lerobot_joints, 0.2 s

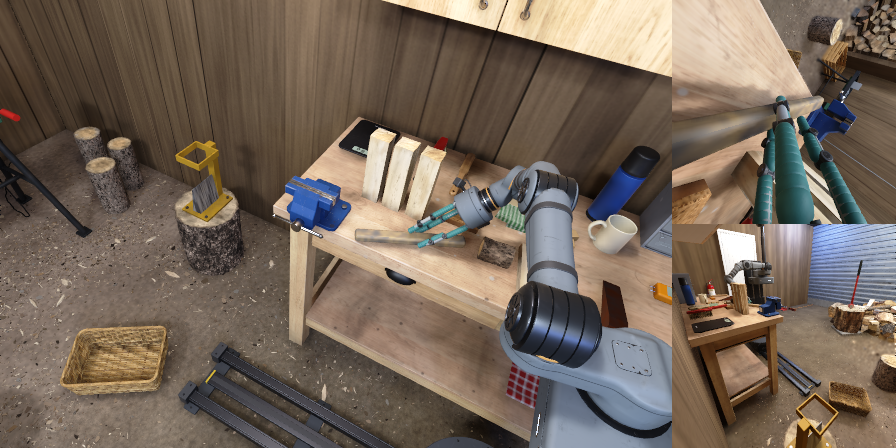R joints -10 91 80 50 20 86 55, 480 -363 921, 63 31 -71, -7 93 35, 42. Torso joints 865. Base. Camera 396 475 1753, 26 -65 -72, -88 -46 9
{"j1.pos": -10.0, "j2.pos": 90.8, "j3.pos": 80.4, "j4.pos": 50.2, "j5.pos": 20.0, "j6.pos": 85.8, "j7.pos": 54.5, "grip.pos": 33, "t1.pos": 865.2, "forward.pos": 0.0, "left.pos": 0.0, "turn_left.pos": 0.0}

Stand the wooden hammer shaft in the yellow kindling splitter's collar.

{"j1.pos": -10.9, "j2.pos": 92.1, "j3.pos": 75.7, "j4.pos": 52.5, "j5.pos": 18.3, "j6.pos": 88.5, "j7.pos": 54.9, "grip.pos": 26, "t1.pos": 865.4, "forward.pos": 0.0, "left.pos": 0.0, "turn_left.pos": 0.0}
